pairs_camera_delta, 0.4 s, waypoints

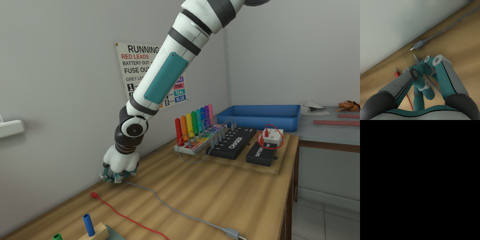R -217 196 579, -37 77 51, 76 57 -31, 23, tips 0 31 93, 11 -1 142, 10 -6 122, 7 -15 110, -11 -1 143. Base. Camera 319, -13 -96 -24

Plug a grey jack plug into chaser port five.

position x=+46 y=-70 z=-41 rotation rx=-0.4 ry=+1.2 rz=+0.5 grip=+1 thumb thumb_x=+0 thumb_y=-3 thumb_z=+7 index index_x=-11 index_y=+0 index_z=-6 middle middle_x=-3 middle_y=-3 middle_z=-5 ring ring_x=+6 ring_y=-2 ring_z=-11 little little_x=+13 little_y=+2 little_z=-8 | base forward=+0 left=+0 turn_left=+0.0
